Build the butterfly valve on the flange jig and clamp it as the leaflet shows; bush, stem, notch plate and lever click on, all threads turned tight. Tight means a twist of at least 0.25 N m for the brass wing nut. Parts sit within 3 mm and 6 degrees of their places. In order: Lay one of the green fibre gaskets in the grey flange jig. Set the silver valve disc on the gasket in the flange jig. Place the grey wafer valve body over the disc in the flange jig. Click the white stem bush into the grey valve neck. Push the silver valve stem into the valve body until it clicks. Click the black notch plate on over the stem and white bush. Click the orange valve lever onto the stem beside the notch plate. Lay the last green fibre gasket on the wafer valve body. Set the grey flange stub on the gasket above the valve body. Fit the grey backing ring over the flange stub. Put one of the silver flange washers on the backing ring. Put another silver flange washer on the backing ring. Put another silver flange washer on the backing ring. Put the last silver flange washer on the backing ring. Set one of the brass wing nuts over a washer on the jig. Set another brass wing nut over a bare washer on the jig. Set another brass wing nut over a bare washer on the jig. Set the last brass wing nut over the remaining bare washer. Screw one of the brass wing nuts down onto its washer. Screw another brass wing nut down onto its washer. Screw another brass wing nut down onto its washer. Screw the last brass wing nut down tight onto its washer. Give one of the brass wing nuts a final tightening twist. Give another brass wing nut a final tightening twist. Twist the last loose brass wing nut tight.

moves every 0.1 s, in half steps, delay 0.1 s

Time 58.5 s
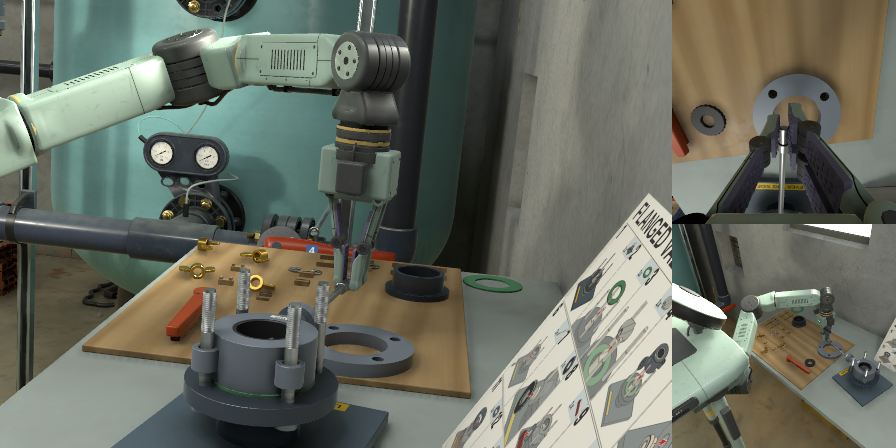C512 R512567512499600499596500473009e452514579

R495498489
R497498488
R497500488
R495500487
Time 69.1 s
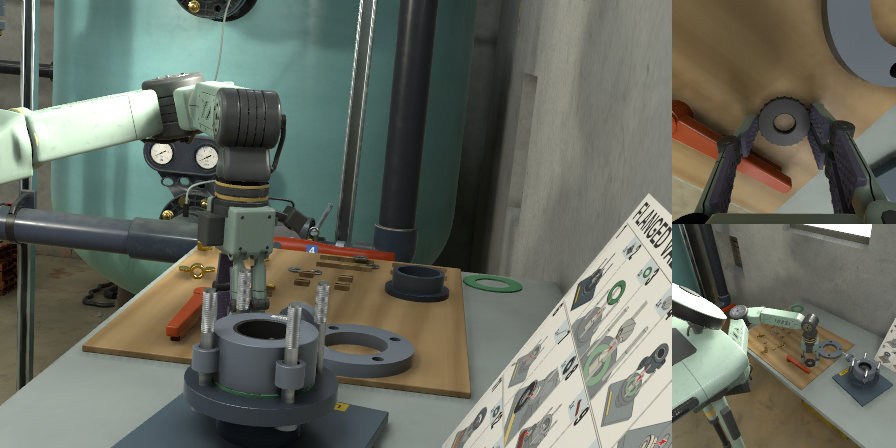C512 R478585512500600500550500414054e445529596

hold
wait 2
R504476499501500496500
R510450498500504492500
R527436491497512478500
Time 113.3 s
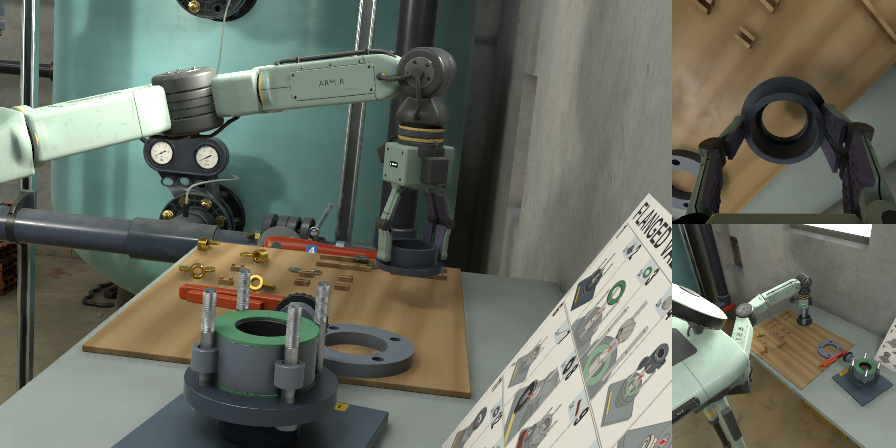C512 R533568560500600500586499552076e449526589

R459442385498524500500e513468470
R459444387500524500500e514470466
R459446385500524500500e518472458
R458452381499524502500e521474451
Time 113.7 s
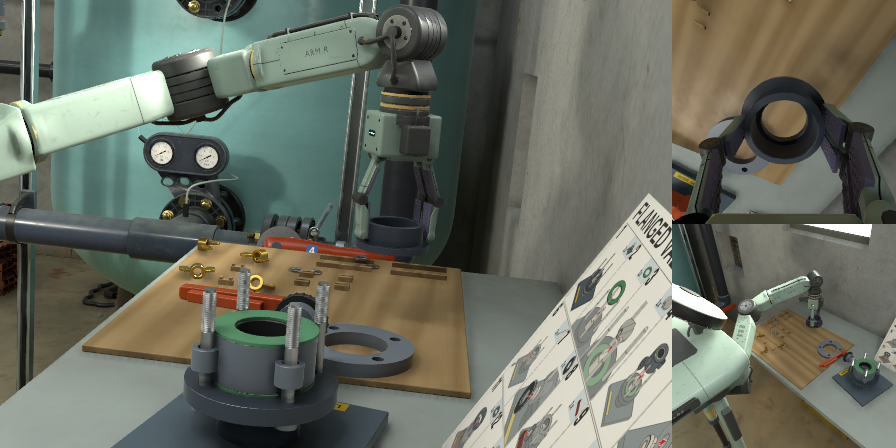C512 R524556536500600500593499536076e451519583

R458460381499524502500e522476447
R457464379498526500500e523480443
R457470379500526500500e522482439
R457476379500526500500e522484433
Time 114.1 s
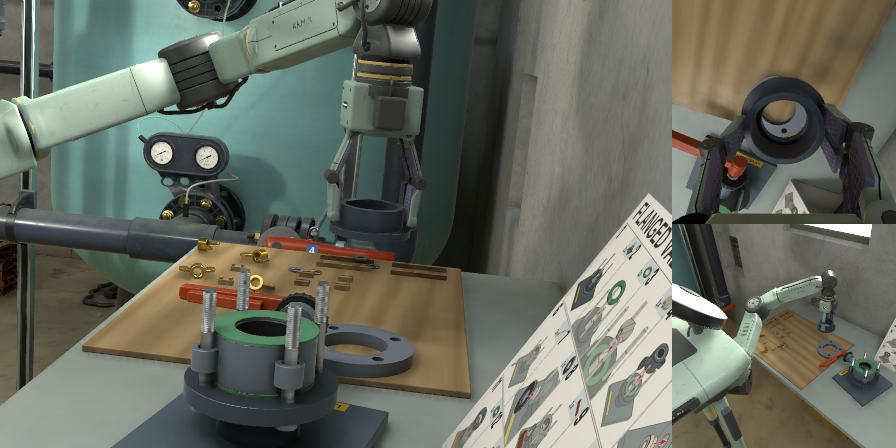C512 R515547510500600500598500518076e456514572

R455482377498526500500e523488428
R455488379498526500500e522492424
R457494379500524500500e519494419
R456498375500526500500e517496411
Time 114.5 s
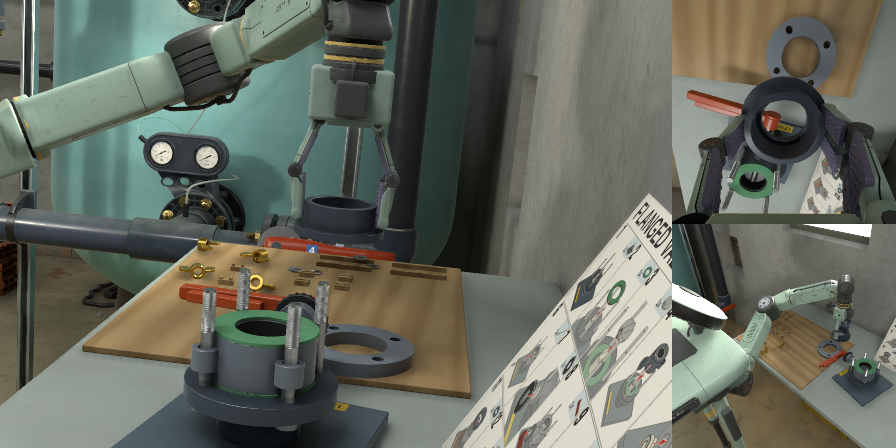C512 R506543484500600500600500498076e461511556

R457498377498526500500e512498410
R455498379498526500500e507498405
R462500398498520499500e502498419
R471502417498516499500e499500432
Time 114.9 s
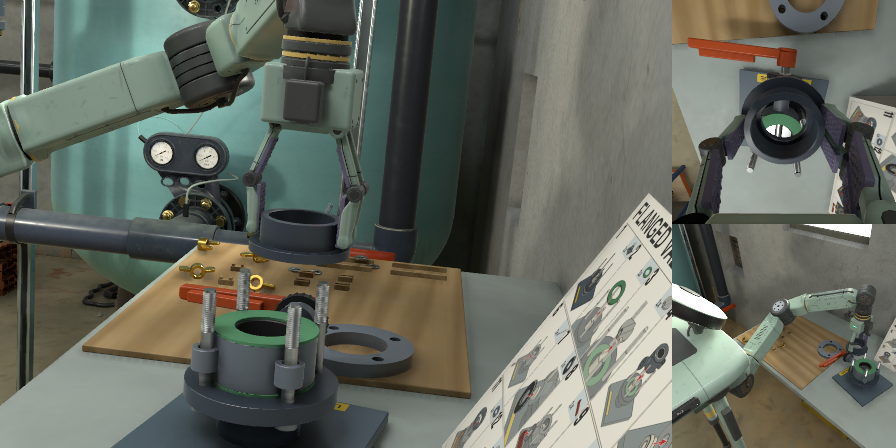C512 R495542455499600500597501477076e463511532

R483508451500510498500
R492516475500506500500
R496512491
R500504498
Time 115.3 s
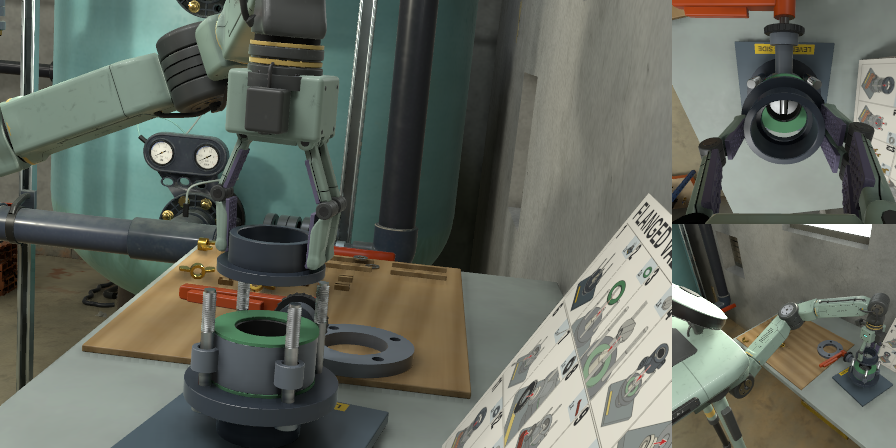C512 R492545445500600500596501471076e463512526

hold
hold
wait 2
R500500502
hold
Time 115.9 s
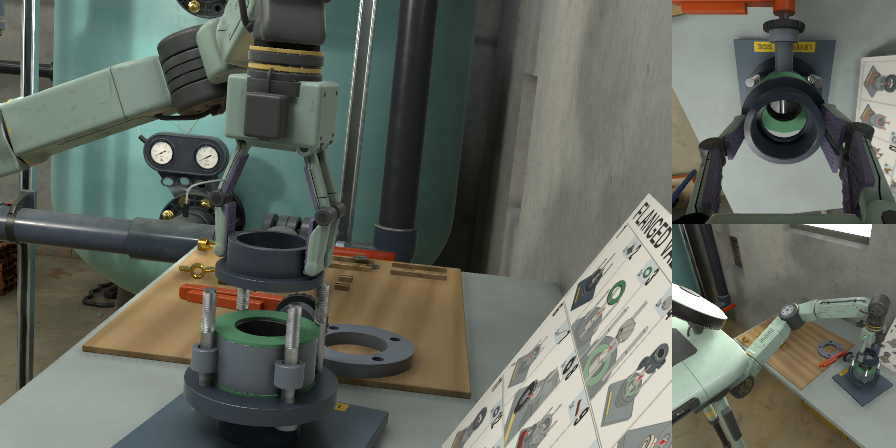C512 R492545445500600500596500471076e463512526

hold
hold
R500508500
R500522502
R500538502
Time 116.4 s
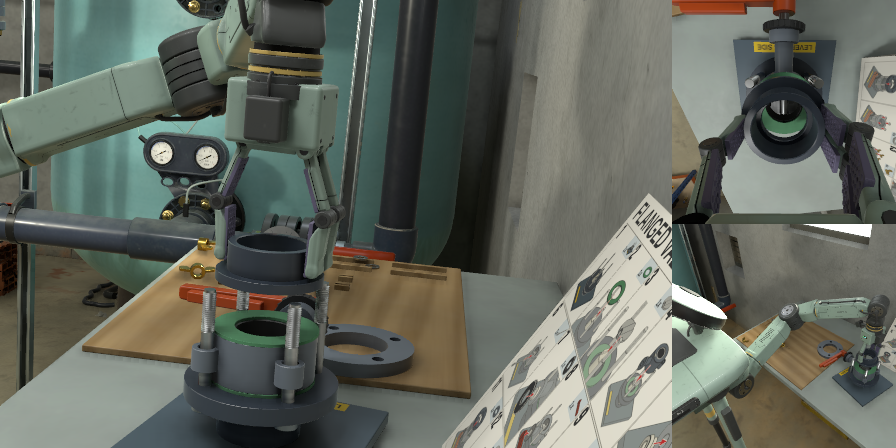C512 R492546445500600500596500471076e464512527

R500544500
R500542500e506514509
R500532500
R500516500
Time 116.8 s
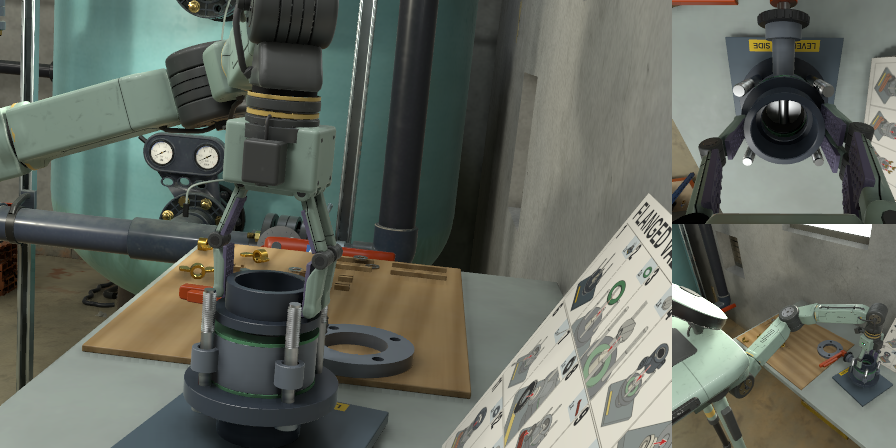C512 R492555446500600500596501471076e465516529

R500504500
hold
hold
R500500500500500500510
R500500500500500500509
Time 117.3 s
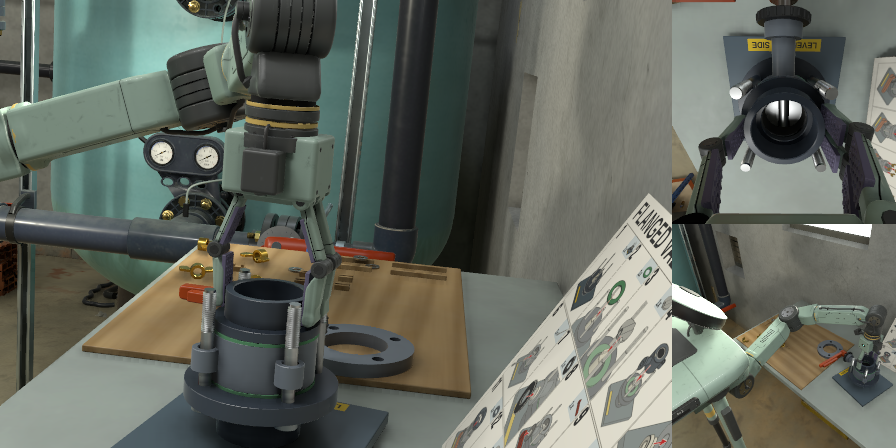C512 R492556446500600500596500471076e466517529

hold
hold
hold
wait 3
R500476500
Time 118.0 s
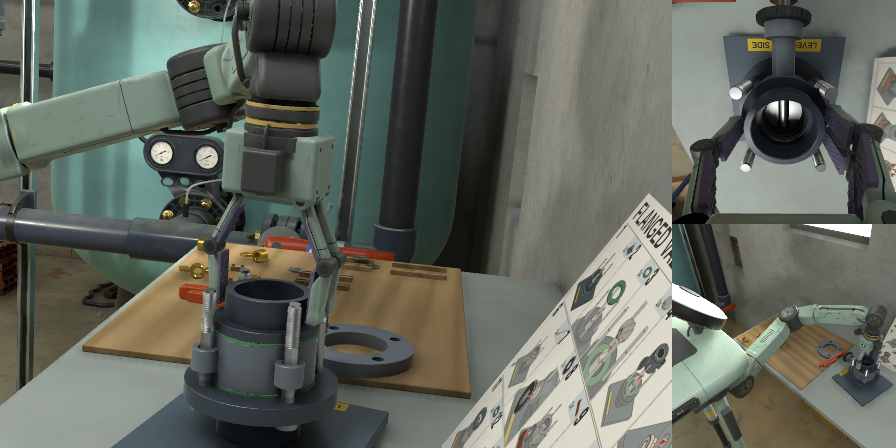C512 R492556446500600500596500471085e466517529

R501450504
R503440520
R506446542502500500467
R515466577e492480560
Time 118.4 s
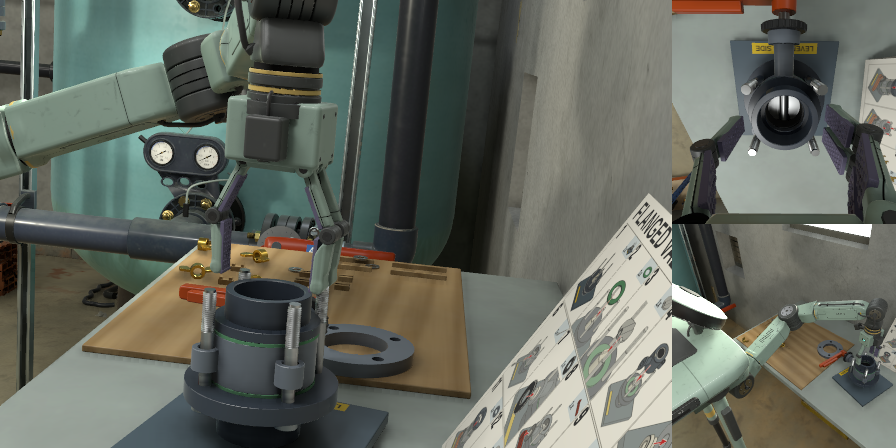C512 R492548447500600500596500471085e465514529

R521488606e493492595
R521510625500502500500e493508613
R522528627e490522614
R522552618e486534609
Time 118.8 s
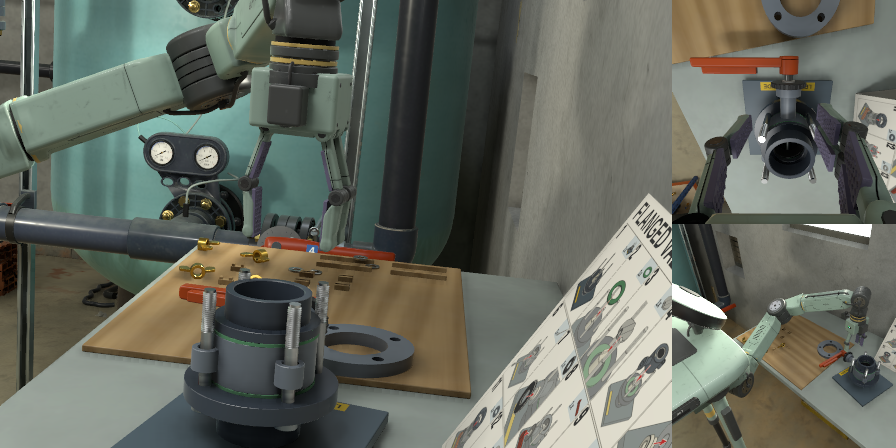C512 R496545471501600500595499470060e462513553

R521570614e483544605
R519584607500502502500e481550596
R519590598e478554586
R516588589e477552574
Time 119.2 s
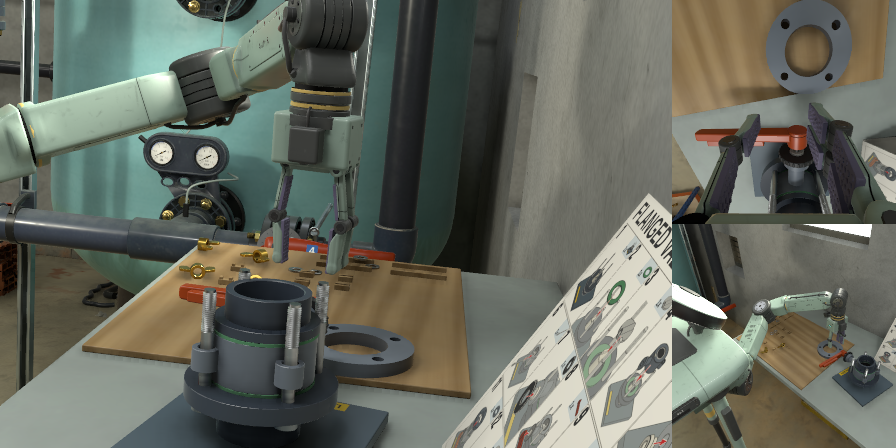C512 R500558492500600500595500470052e460521570

R512576573e478544559
R508558548e485530537
R504542524
R500520506
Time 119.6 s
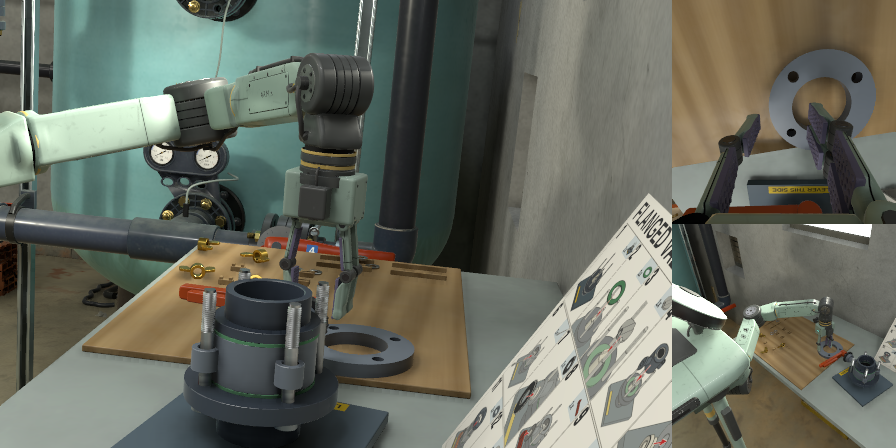C512 R503575508500600500595500469052e455530583

R500506502
hold
hold
hold
R500512500
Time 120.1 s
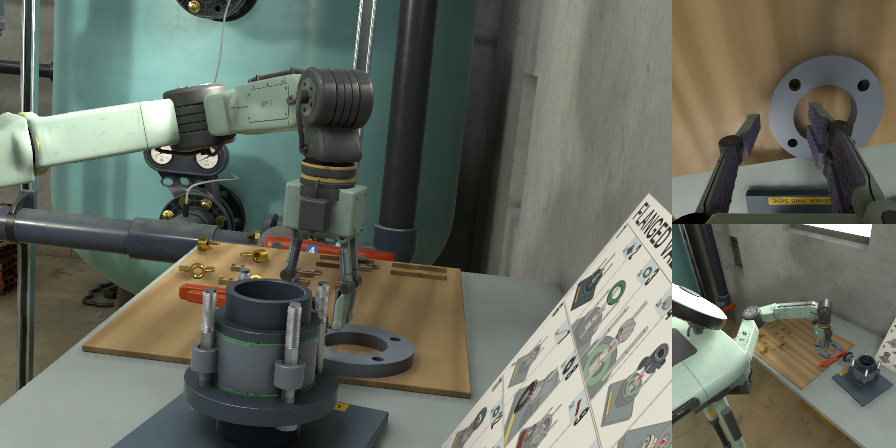C512 R503577509500600500595500469052e455532583

R500526498
R500528498
R500520500
R500510500
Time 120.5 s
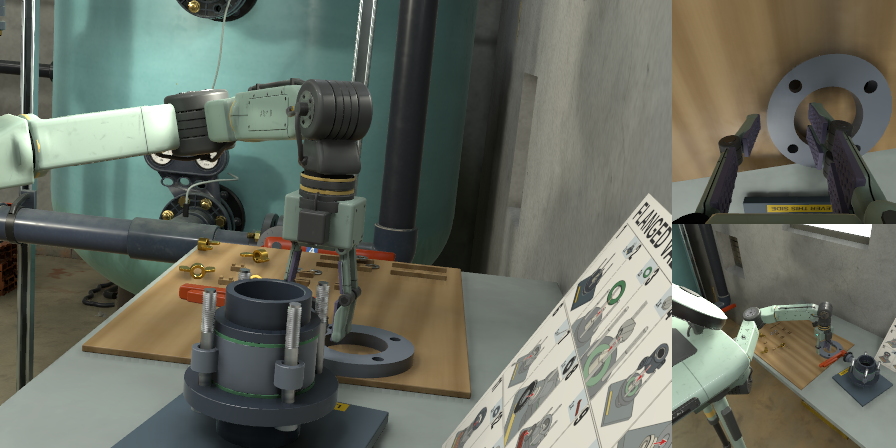C512 R503581508500600500595500469052e455534584

R500504500
hold
R500500500500500500477
hold
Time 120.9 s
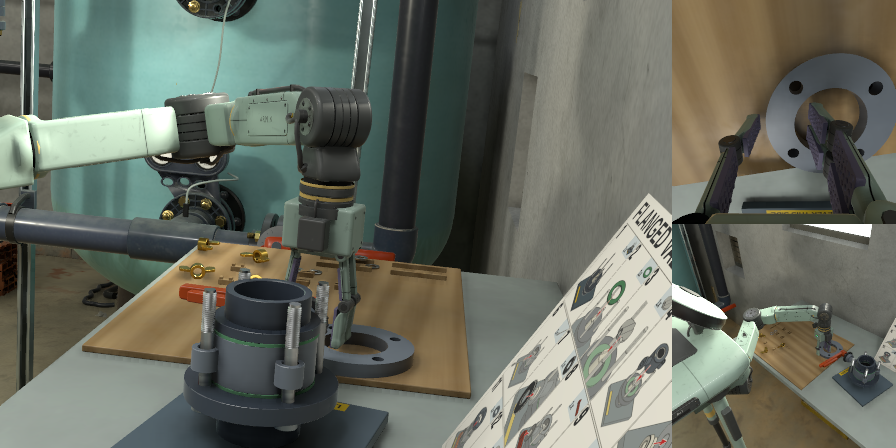C512 R503583508500600500595500469052e455535584

hold
hold
hold
hold
